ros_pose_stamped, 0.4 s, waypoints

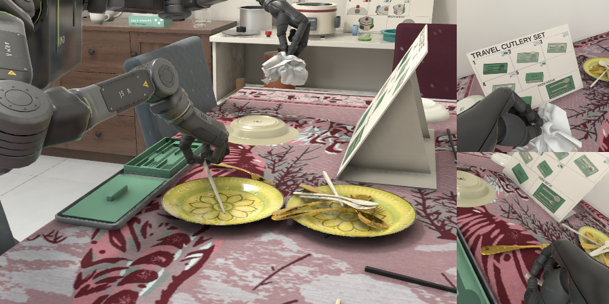R 396 -163 783, -7 22 -97, 98 20 -2, 0, tips 17 37 106, 19 54 108, 7 45 63, -10 42 56, -22 42 51. L 579 153 954, -13 -41 -90, -95 30 0, 0, tips 15 -41 125, 24 -50 126, 3 -46 125, -10 -43 56, -22 -42 51. Base. Camera 479 -1302 1197, -3 95 -32, 100 3 -1
right_pose: {position: {x: 0.3959, y: -0.1634, z: 0.7834}, orientation: {x: -0.629, y: -0.768, z: -0.064, w: 0.098}}
right_gripper: {position: 0.0000}
right_thumb: {thumb_x: 0.0173, thumb_y: 0.0366, thumb_z: 0.1058}
right_index: {index_x: 0.0188, index_y: 0.0537, index_z: 0.1084}
right_middle: {middle_x: 0.0067, middle_y: 0.0447, middle_z: 0.0630}
right_ring: {ring_x: -0.0104, ring_y: 0.0424, ring_z: 0.0562}
right_little: {little_x: -0.0219, little_y: 0.0417, little_z: 0.0507}
left_pose: {position: {x: 0.5790, y: 0.1532, z: 0.9536}, orientation: {x: 0.576, y: -0.788, z: 0.129, w: 0.176}}
left_gripper: {position: 0.0000}
left_thumb: {thumb_x: 0.0147, thumb_y: -0.0406, thumb_z: 0.1251}
left_index: {index_x: 0.0243, index_y: -0.0500, index_z: 0.1256}
left_middle: {middle_x: 0.0031, middle_y: -0.0462, middle_z: 0.1252}
left_ring: {ring_x: -0.0104, ring_y: -0.0426, ring_z: 0.0561}
left_little: {little_x: -0.0219, little_y: -0.0420, little_z: 0.0509}
base: {forward: 0.0000, left: 0.0000, turn_left: 0.000}

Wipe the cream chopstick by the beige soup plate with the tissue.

right_pose: {position: {x: 0.3959, y: -0.1636, z: 0.7792}, orientation: {x: -0.629, y: -0.768, z: -0.065, w: 0.098}}
right_thumb: {thumb_x: 0.0184, thumb_y: 0.0413, thumb_z: 0.1033}
right_index: {index_x: 0.0198, index_y: 0.0493, index_z: 0.1057}
right_middle: {middle_x: 0.0067, middle_y: 0.0448, middle_z: 0.0631}
right_ring: {ring_x: -0.0106, ring_y: 0.0426, ring_z: 0.0559}
right_little: {little_x: -0.0213, little_y: 0.0409, little_z: 0.0513}
left_pose: {position: {x: 0.5789, y: 0.1532, z: 0.9538}, orientation: {x: 0.576, y: -0.788, z: 0.129, w: 0.176}}
left_thumb: {thumb_x: 0.0172, thumb_y: -0.0603, thumb_z: 0.1175}
left_index: {index_x: 0.0212, index_y: -0.0412, index_z: 0.1222}
left_middle: {middle_x: 0.0048, middle_y: -0.0392, middle_z: 0.1210}
left_ring: {ring_x: -0.0101, ring_y: -0.0422, ring_z: 0.0562}
left_little: {little_x: -0.0214, little_y: -0.0417, little_z: 0.0504}
base: {forward: 0.0000, left: -0.0001, turn_left: 0.000}
